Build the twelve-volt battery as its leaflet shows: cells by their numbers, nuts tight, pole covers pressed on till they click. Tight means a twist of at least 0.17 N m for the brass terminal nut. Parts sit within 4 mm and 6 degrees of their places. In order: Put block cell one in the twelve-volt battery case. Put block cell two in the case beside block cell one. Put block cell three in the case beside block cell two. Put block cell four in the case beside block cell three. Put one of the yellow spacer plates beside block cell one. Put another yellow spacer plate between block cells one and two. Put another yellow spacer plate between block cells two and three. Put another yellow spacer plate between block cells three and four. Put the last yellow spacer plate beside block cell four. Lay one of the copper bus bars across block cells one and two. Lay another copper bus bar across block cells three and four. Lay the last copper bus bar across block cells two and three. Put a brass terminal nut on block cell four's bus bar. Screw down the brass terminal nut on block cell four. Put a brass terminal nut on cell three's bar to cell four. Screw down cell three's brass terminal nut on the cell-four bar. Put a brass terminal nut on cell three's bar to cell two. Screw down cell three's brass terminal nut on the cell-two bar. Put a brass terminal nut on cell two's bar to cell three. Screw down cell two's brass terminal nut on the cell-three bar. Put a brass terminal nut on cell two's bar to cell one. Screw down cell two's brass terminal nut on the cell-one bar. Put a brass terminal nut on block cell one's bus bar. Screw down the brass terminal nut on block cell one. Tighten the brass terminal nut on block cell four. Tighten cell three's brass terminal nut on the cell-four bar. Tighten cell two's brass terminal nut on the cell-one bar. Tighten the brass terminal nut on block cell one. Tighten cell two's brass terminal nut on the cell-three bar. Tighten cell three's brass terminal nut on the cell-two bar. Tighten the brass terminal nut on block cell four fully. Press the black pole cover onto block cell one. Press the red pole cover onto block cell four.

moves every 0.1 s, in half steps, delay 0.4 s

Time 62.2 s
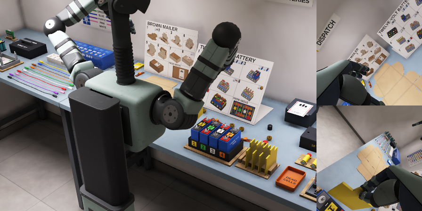C529 R524716642498600500422498563001t512531605i519542606m505545605r492536547e546622575 L452668718500600499437499422081t513510603i518411604m503411605r489410602e383640671

hold
hold
hold
Rt504513495
hold
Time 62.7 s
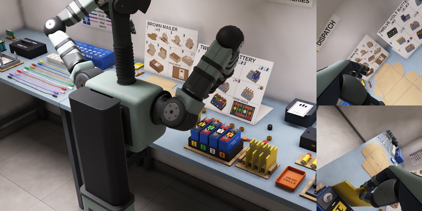C529 R524727642497600500422498563001t511531605i519542606m505545605r492536547e549626582 L452668717500600499437499422081t513510603i518411604m503411605r489410602e383640671

hold
R502500498
hold
R502498496
hold
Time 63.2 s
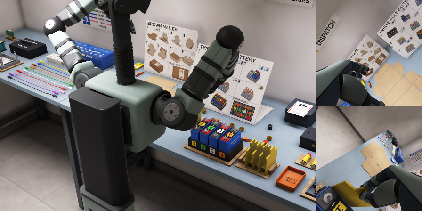C529 R524727642498600501422498563001t512531604i519542606m505545605r492536547e549626582 L452668717500600499437499422081t513510603i518411604m503411605r489410602e383640671

hold
R499502492504506496500
R501506490507516493500
R501508488509520491500
R503508488509518489500 L500498496
R501508492
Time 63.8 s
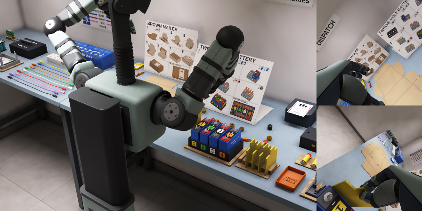C529 R525727642498600501423498563001t512531604i519543606m505545605r492536547e549626581 L452668717500600499437499422081t513510603i518411604m503411605r489410602e383640671

R500510496502504498500
R500512498
R502510498
R502506496
R500504496
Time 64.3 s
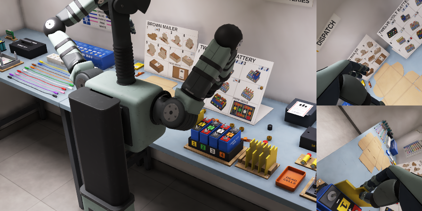C529 R525729640505600507431499573001t512531604i519543606m505545605r492536547e548624580 L452668717500600499437499422081t513510603i518411604m503411605r489410602e383640671

hold
hold
hold
R500514498
R500530498i499496498m500497499
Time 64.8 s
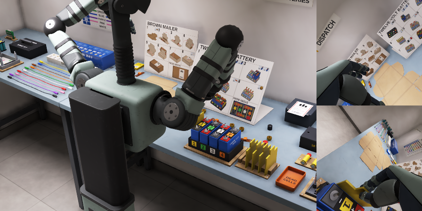C529 R525731640505600507432499573001t512531604i519543606m505545605r492536547e549626581 L452668717500600499437499422081t513510603i518411604m503411605r489410602e383640671

R500536498500500498500
R500534498
R500526496
R500520496
R500510496
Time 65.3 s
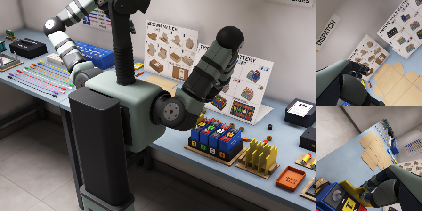C529 R525736640505600507432499573001t512531604i520543606m505546605r492536547e551629585 L452668717500600499437499422081t513510603i518411604m503411605r489410602e383640671

hold
hold
hold
R502484498
R502466498
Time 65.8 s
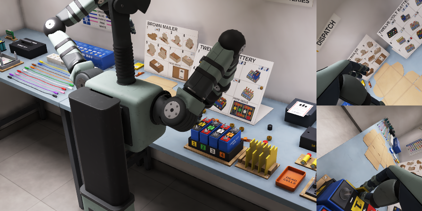C529 R525741640506600507432499573001t512531604i519543606m505546605r492536547e552632588 L452668717500600499437500422081t513510603i518411604m503411605r489410602e383640671

R500454496
R497450494
R500452496
R502458498
R502474498
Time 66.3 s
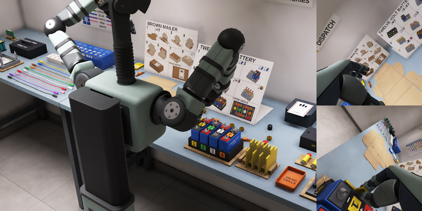C529 R525737641506600507432499573001t512531604i519543606m505546605r492536547e551630586 L452668718500600499437499422081t513510603i518411604m503411605r489410602e383640671

hold
hold
hold
R500508498
R500516498t505513495
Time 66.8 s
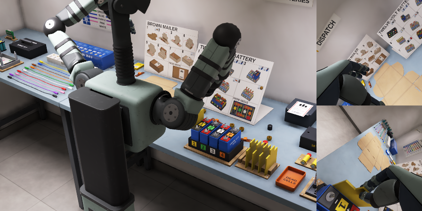C529 R525727640506600507432499573001t512531604i519543606m505546605r492536547e546623579 L452668717500600499437499422081t513510603i518411604m503411605r489410602e383640671

R500516498
R500512498
R500510498
R500508496
R500506496
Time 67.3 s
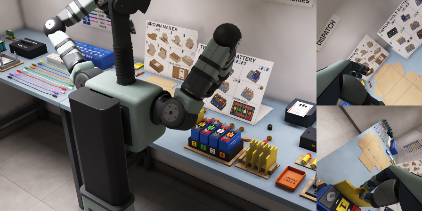C529 R525729640506600507432499573001t512531604i519543606m505546605r492536547e547624581 L452668717500600499437499422081t513510603i518411604m503411605r489410602e383640671

R500506496
hold
hold
hold
R500514498
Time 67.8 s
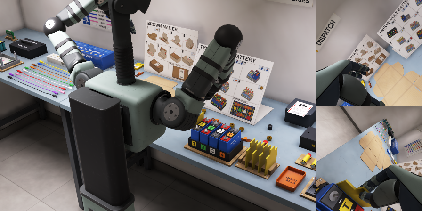C529 R525731640506600507432499573001t512531604i519543606m505546605r492536547e548626582 L452668717500600499437499422081t513510603i518411604m503411605r489410602e383640671

R500530498502500500500
R502536498
R502532498
R500526498
R500520496
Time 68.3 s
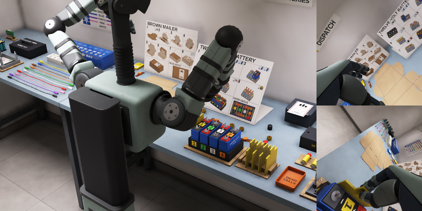C529 R525735640506600507432499573001t512531604i519543606m505546605r492536547e550628585 L452668717500600499437499422081t513510603i518411604m503411605r489410602e383640671

R500510496
hold
hold
hold
R502488496
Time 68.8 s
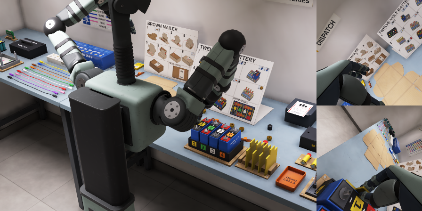C529 R525741641506599508432499573000t512531604i520543606m505546605r492536547e552632588 L452668717500600499437500422081t513510603i518411604m503411605r489410602e383640671

R502468496
R500452498
R498450496
R498452496
R500458496
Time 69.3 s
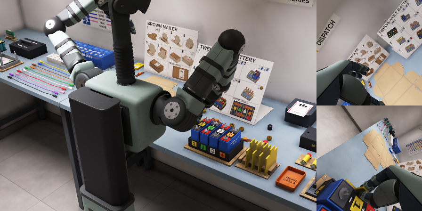C529 R525738641506600507432499573001t513531604i520543606m505546605r492536547e551630586 L452668718500600499437499422081t513510603i518411604m503411605r489410602e383640671

R502474498
hold
hold
Rt503512496i499496498
hold
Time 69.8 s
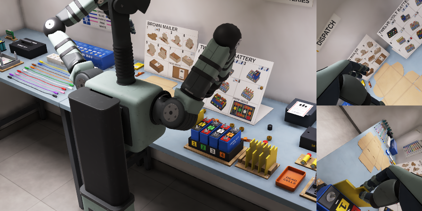C529 R525727640506600508432499573001t513531604i520543606m505546605r492536547e547623579 L452668717500600499437499422081t513510603i518411604m503411605r489410602e383640671

R500506496502500500500
R500514496502498500500
R502516498
R502512500
R500510498
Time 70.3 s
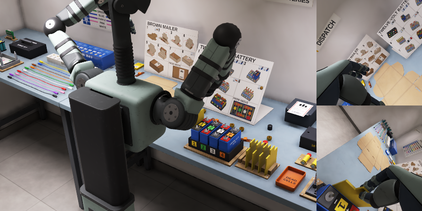C529 R525728641506599508432499573001t512531604i519543606m505546605r492536547e547624579 L452668717500600499437499422081t513510603i518411604m503411605r489410602e383640671

R500508496
R500506496
R500504496
R500502498
hold
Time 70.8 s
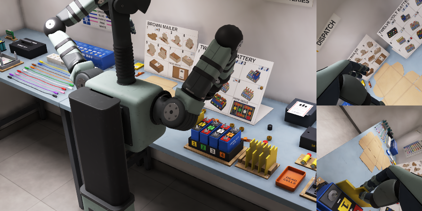C529 R525731641506599508431498572001t512531604i519543606m505545605r492536547e549626582 L452668717500600499437499422081t513510603i518411604m503411605r489410602e383640671

hold
hold
R500520496502500500500
R500540496
R500540498
R500528498
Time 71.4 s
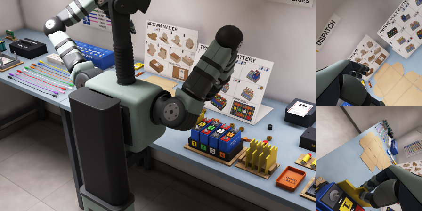C529 R525732641506599508431498573001t512531604i519543606m505545605r492536547e549626582 L452668717500600499437499422081t513510603i518411604m503411605r489410602e383640671

R500514496
R500504496
hold
hold
Rt503510497i500498499m500498499
